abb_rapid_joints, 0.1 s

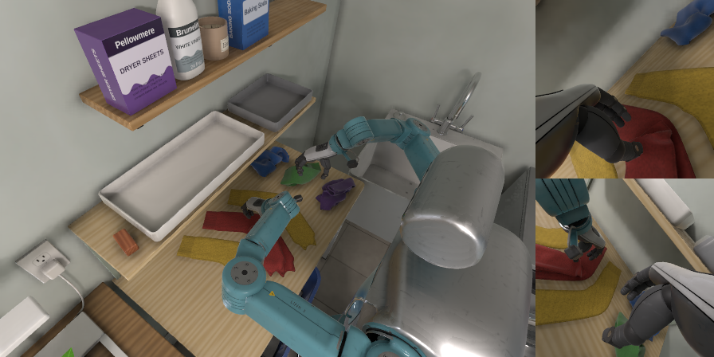R joints 84 60 -56 129 -108 84 -136, 454 -209 1063, 0 0 -100, 93 36 0, 60, tips 15 9 124, 21 85 126, 4 85 125. L joints 97 8 -102 90 47 -75 91, 554 -28 920, 6 0 -100, -100 3 -6, 37, tips 15 -21 124, 21 -73 125, 4 -73 125. Torso joints 283. Base. Camera 205 432 1787, 37 -55 -75, -81 -58 3
T_ROB_R: MoveAbsJ [84.1,60.3,-56.2,129.3,-108.0,84.4,-136.4], vmax, fine, tool0;
T_ROB_R: g_MoveTo 60.5;
T_ROB_R: Set_thumb [15.1,9.3,124.5];
T_ROB_R: Set_index [21.1,84.6,125.6];
T_ROB_R: Set_middle [4.2,84.9,125.4];
T_ROB_L: MoveAbsJ [97.1,8.3,-102.1,90.4,46.9,-74.7,90.9], vmax, fine, tool0;
T_ROB_L: g_MoveTo 37.2;
T_ROB_L: Set_thumb [15.0,-20.6,124.3];
T_ROB_L: Set_index [21.0,-72.6,125.1];
T_ROB_L: Set_middle [4.3,-73.0,125.0];
Set_torso [282.6];
Set_base [0.0,0.0,0.0];

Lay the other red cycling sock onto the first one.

T_ROB_R: g_MoveTo 60.4;
T_ROB_R: Set_thumb [15.2,9.2,124.5];
T_ROB_R: Set_index [21.0,84.4,125.6];
T_ROB_R: Set_middle [4.1,85.0,125.3];
T_ROB_L: MoveAbsJ [97.1,8.7,-101.9,87.8,45.8,-74.5,90.7], vmax, fine, tool0;
T_ROB_L: g_MoveTo 37.6;
T_ROB_L: Set_thumb [15.1,-20.3,124.1];
T_ROB_L: Set_index [21.1,-73.3,125.7];
T_ROB_L: Set_middle [4.2,-73.4,125.7];
Set_base [0.0,0.1,0.0];
